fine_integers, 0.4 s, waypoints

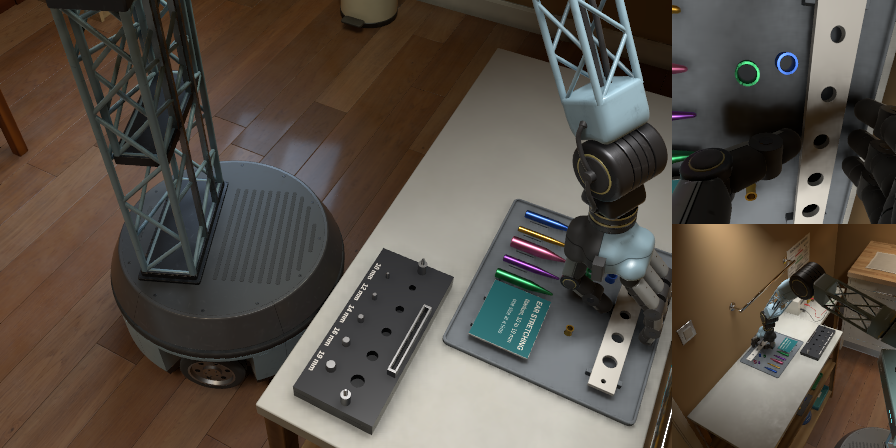R 741 -493 22, 19 -7 -98, 90 -39 20, 44, tips 0 3 168, 30 70 178, 0 70 178, -30 70 178. Base. Camera 406 -1126 881, -7 66 -75, 100 10 0
74071,-49253,2221,24824,16331,1727,4448,0,260,16766,3034,7035,17847,0,7038,17846,-3035,7041,17846,0,0,0

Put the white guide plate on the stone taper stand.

74078,-49271,1619,24815,16327,1731,4391,0,298,16741,3034,7077,17852,0,7077,17852,-3034,7077,17852,22,0,1
